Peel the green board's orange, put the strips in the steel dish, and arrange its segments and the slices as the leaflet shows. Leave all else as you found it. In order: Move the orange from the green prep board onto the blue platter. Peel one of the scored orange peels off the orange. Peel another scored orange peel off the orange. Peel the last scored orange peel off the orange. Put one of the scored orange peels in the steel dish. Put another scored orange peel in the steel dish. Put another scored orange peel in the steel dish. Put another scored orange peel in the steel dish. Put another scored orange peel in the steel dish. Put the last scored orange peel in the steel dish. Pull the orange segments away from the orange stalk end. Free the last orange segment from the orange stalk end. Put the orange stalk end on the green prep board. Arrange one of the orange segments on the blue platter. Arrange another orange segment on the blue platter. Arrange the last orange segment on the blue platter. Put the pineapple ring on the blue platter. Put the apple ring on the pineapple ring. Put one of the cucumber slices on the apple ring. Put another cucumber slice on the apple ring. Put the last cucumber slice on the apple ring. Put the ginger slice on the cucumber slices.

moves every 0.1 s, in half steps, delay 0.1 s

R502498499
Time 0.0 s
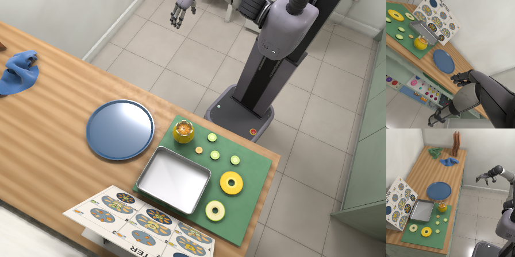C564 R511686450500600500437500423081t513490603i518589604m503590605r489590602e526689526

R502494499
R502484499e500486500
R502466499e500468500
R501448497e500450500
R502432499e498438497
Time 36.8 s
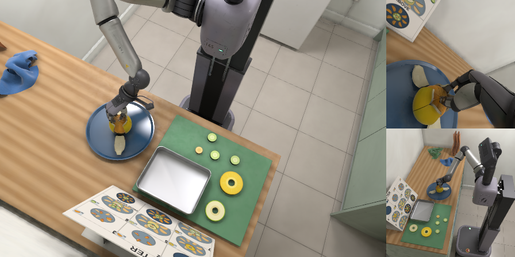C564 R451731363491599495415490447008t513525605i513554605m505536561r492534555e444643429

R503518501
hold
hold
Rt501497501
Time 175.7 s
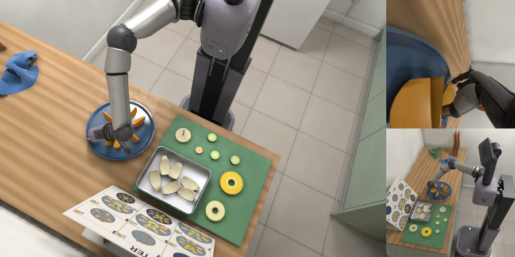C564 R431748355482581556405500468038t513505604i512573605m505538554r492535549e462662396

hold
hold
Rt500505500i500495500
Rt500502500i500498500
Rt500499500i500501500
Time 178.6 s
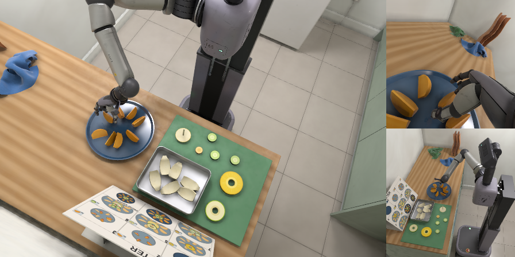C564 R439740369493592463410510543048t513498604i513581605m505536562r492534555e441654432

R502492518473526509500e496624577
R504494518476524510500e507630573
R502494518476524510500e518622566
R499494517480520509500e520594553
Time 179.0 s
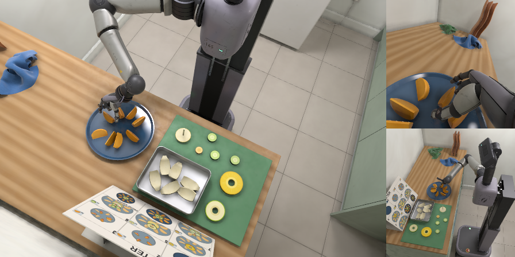C564 R440739371483585451416514553048t513498604i513581605m505536562r492534555e439673443

R496496514e514558537
R499496509492508503500
hold
hold
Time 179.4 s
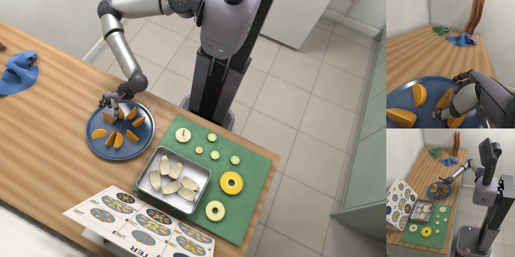C564 R439738373476580445421516559048t513498604i513581605m505536562r492534555e442685450

hold
hold
R502514499497500499500t499499500i499501500e505512503
R502528499497502497500e509524503
R502536499t500499500e510528505
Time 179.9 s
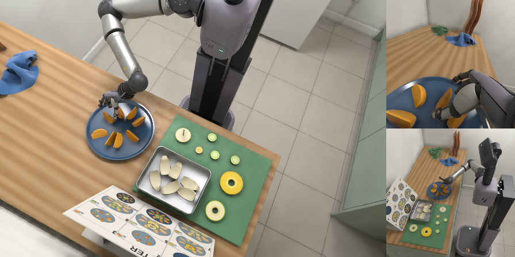C564 R439738373476580445421517559048t513498604i513581605m505536562r492534555e442685451

R502536499e509526503
R502532499e509522501
R502530499e509522501
R503522501e506514500
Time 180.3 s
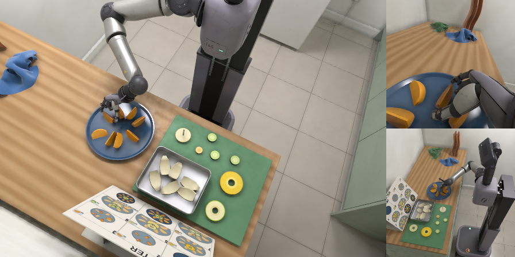C564 R439744373476579444422519560049t513497604i512582605m505536562r492534555e443689451

hold
hold
R502500499
hold
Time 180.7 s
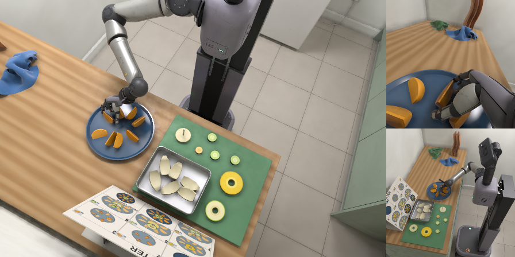C564 R440747373476579444422519560049t513497604i512582605m505536562r492534555e444691451

hold
Rt500506500i500493500
hold
Rt500506500i501493500
Rt500505500i501493500
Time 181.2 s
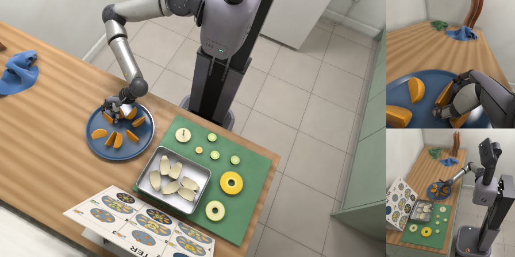C564 R440747373476579444422519560041t513502604i512576605m505536562r492534555e444691451

Rt500505500i500493500
Rt500503501i500496501
Rt500508500i500492500m500500498r500500498
Rm500500497
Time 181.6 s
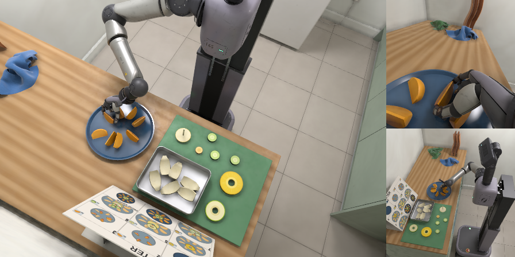C564 R440747373476579444422519560039t513503605i513573605m505536562r492534555e444691451

R502488499r500500497
R502470499502500499500m500500497
R495458497516496492500r500500498
R488460496542488480500m500500497r500500498
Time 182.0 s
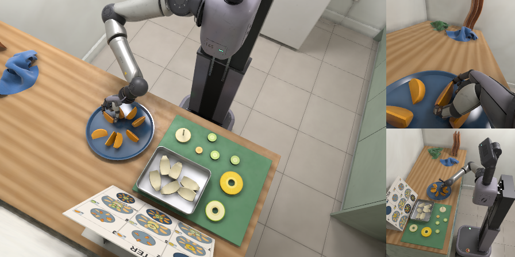C564 R439745373476580444422519560037t512504604i512572605m505537558r492534552e444691451

R482470491563480468500
R482482489577474460500m500500497r500500498
R479490488585474457500e499482414
R481494487587474456500e502472398
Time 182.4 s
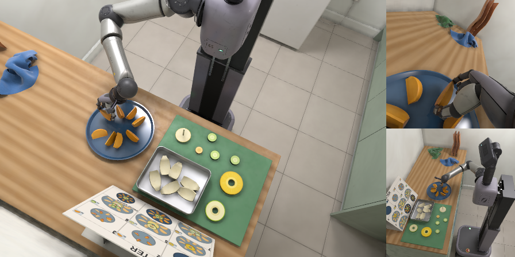C564 R437741373494595471419512557037t512504604i512572605m505537555r492534550e443688446

R481496487589476458500m500501499r500501499e509462381
R479498486590478460500e520456371
R481502487587480463500e534458362
R481508487584482466500e553468360
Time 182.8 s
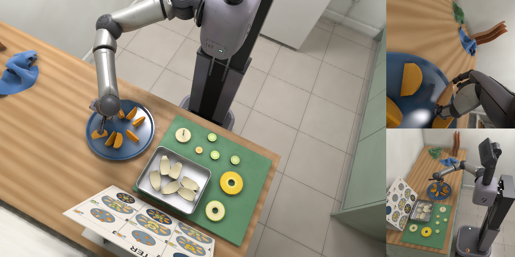C564 R435742373517597519414505550038t512504604i512572605m505537554r492535549e444683429

R484508490565486474500e553478387
R488504496542490486500e539488422
Re520494464
hold
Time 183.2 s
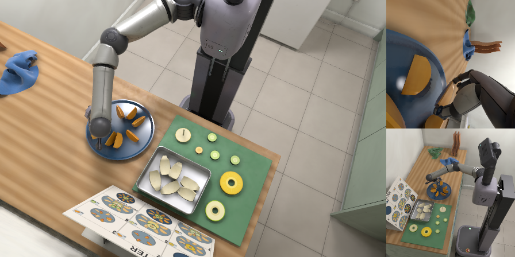C564 R433743372526582551411501545038t512504604i512572605m505538554r492535549e451679411

R501498502
hold
hold
R502512499
R502524499e509504489
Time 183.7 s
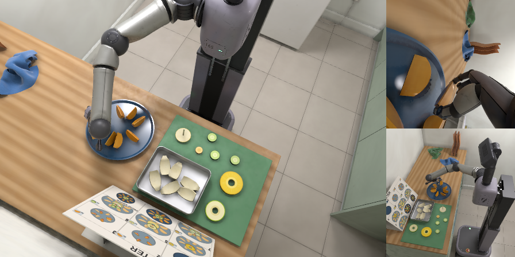C564 R432743372526581553410500544038t512504604i512572605m505538554r492535549e452679409

R501532497e514504485
R500528494e516502478
R499524492e517504475
R497518491
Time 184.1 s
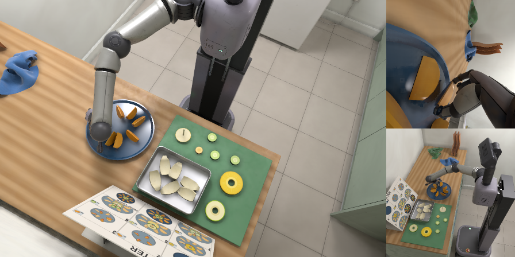C564 R432747372526581553410500544038t512504604i512572605m505538554r492535549e454680407

R498512494
hold
hold
hold
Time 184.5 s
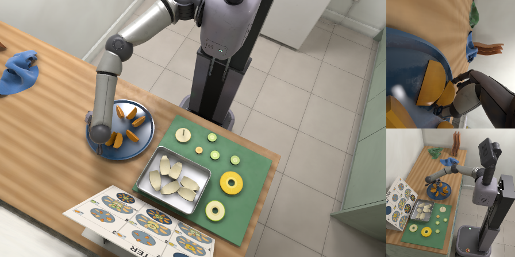C564 R431749371526581553410500544038t512504604i512572605m505538554r492535549e456680405

Rt502507500
hold
Rt501506500i500495500
Rt500502500i500498500
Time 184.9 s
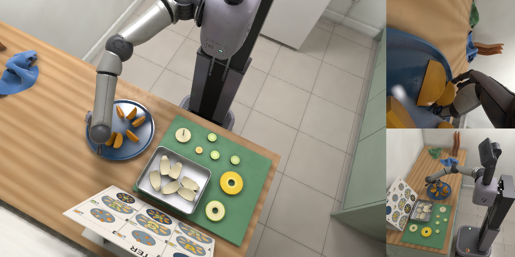C564 R431749371526581553410500544038t513504604i512572605m505538554r492535549e456680405

Rt499499500i500501500
Rt499498500i500502500
Rt499497500i500503500
Rt500496500i500504500
Rt500495500i500506500m500499504r500499503
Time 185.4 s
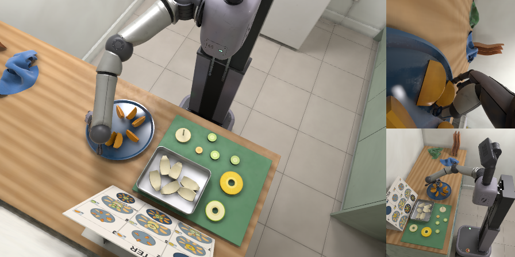C564 R431749371526581553410500544041t512502604i512574605m505538554r492535549e456680405

Rt500497500m500499506r500499505
Rt500499500m500499506
Ri501503500m500500505r500500504
Ri501503500
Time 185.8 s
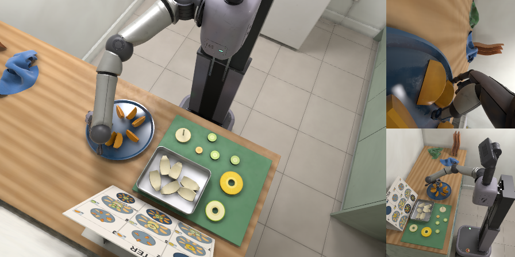C564 R431749371526581553410500544047t512498604i512578605m505536559r492534553e456680405

R502488499i501504500
R504476501499504498500
R513464506503516495500i501504500e494474496
R525458513505534490500i500501500e498468494
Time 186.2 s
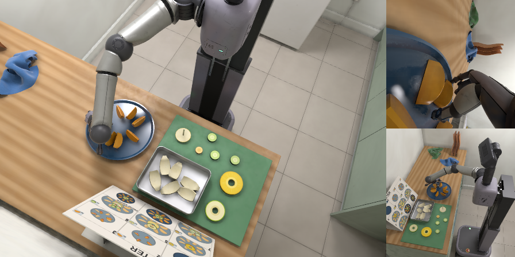C564 R431748371526581553410500544048t512498604i513581605m505536562r492534555e456680405

R540460520508552487500i500499500e503468489
R551466525509566482500e501472491
R556474530511576482500i500498500e499480496
R557476532512578479500e492484509
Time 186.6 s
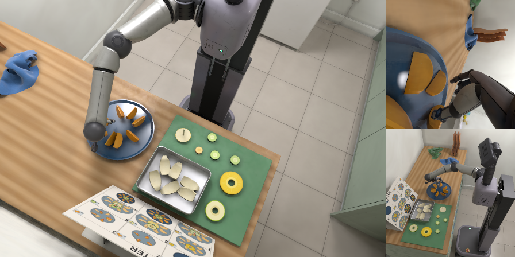C564 R437743373542577547422503563048t512498604i513581605m505537562r492534555e455675404

R554478530512576479500e487486517
R549480528511566482500e480488523
R536486520506548487500e483488518
hold
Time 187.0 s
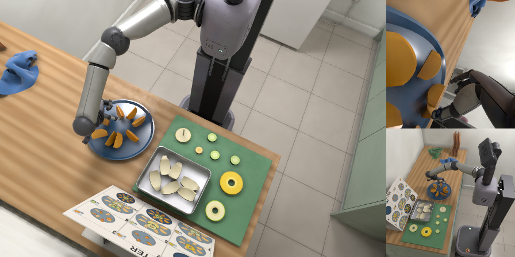C564 R445739377565570530453506588047t512498604i513580605m505537562r492534555e454672405

hold
hold
hold
hold
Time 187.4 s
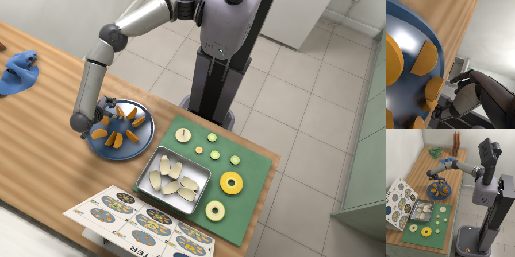C564 R448738378570567523464505593047t512498604i513580605m505537562r492534555e452671407

hold
hold
hold
R503498503
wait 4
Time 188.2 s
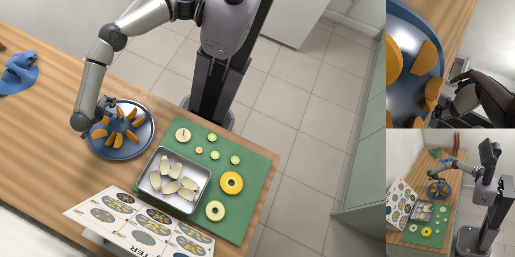C564 R448738379570567523464506593047t512498604i513580605m505537562r492534555e452671407

R503508503490492495500t500499500i499502500
R502518506480484492500e490486514
R503528508480482490500i500501500e492492509
R502532506485486494500
R503534503
